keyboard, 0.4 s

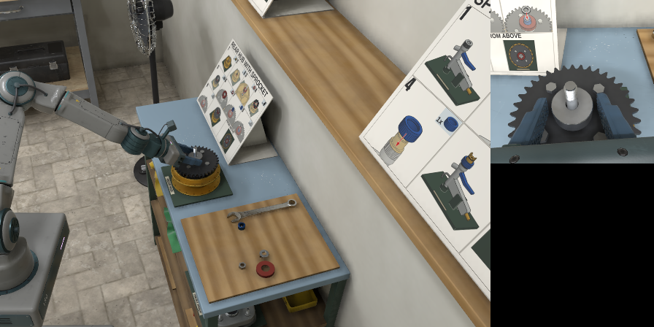R -122 1120 1302, 75 56 36, 44 -1 -90, 55. Base. Camera 2067, 3 66 75, 100 -4 0

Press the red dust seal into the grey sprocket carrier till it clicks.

> a4 r10 s2
